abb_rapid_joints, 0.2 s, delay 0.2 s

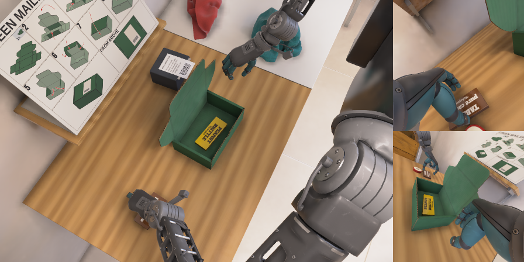R joints 73 57 -127 116 -14 -25 86, 394 -160 138, 12 9 -99, 71 69 14, 31, tips 15 24 124, 21 70 125, 4 70 125, -13 70 122. L joints 22 62 -69 92 6 -26 71, 454 353 44, 3 -1 -100, -100 9 -3, 68, tips 15 -5 125, 23 -88 125, 6 -88 125, -10 -40 66. Torso joints 554. Base. Camera 161 483 1138, 23 -36 -91, -88 -47 -4
T_ROB_R: MoveAbsJ [72.8,57.3,-127.3,116.1,-14.1,-25.1,86.5], vmax, fine, tool0;
T_ROB_R: g_MoveTo 31.1;
T_ROB_R: Set_thumb [15.4,23.6,124.5];
T_ROB_R: Set_index [21.0,69.8,125.2];
T_ROB_R: Set_middle [4.2,69.8,125.2];
T_ROB_R: Set_ring [-12.6,70.3,121.9];
T_ROB_L: MoveAbsJ [22.2,61.7,-69.3,92.2,5.8,-26.0,71.4], vmax, fine, tool0;
T_ROB_L: g_MoveTo 67.8;
T_ROB_L: Set_thumb [14.6,-5.1,124.7];
T_ROB_L: Set_index [23.4,-87.9,125.5];
T_ROB_L: Set_middle [6.2,-87.9,125.5];
T_ROB_L: Set_ring [-10.0,-40.2,65.8];
Set_torso [553.5];
Set_base [0.0,0.0,0.0];

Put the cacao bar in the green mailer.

T_ROB_R: g_MoveTo 31.0;
T_ROB_R: Set_thumb [15.8,22.9,124.5];
T_ROB_R: Set_index [20.9,69.7,125.2];
T_ROB_R: Set_middle [4.2,69.9,125.3];
T_ROB_R: Set_ring [-12.6,70.5,121.9];
T_ROB_L: MoveAbsJ [20.8,60.2,-68.3,94.0,3.7,-29.0,72.7], vmax, fine, tool0;
T_ROB_L: g_MoveTo 67.9;
T_ROB_L: Set_thumb [14.7,-5.0,124.8];
T_ROB_L: Set_index [23.4,-88.1,125.5];
T_ROB_L: Set_middle [6.1,-88.1,125.5];
T_ROB_L: Set_ring [-10.0,-40.2,65.9];
